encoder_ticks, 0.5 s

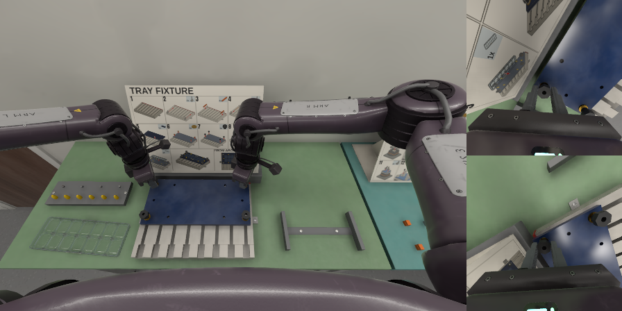R joints 89 18 -107 94 -72 -2 100, 443 -38 84, -1 0 -100, -91 41 1, 26. L joints 102 53 -126 105 -64 0 -104, 443 279 84, -1 0 -100, -90 -44 0, 26. Torso joints 819. Base. Head 0 54. Camera 128 3 670, 59 0 -81, 0 -100 0
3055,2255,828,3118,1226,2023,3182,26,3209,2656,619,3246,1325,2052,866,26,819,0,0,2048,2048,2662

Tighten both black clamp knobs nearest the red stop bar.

3058,2255,825,3122,1227,2021,3522,41,3208,2656,620,3242,1326,2054,523,41,819,0,0,2048,2048,2662
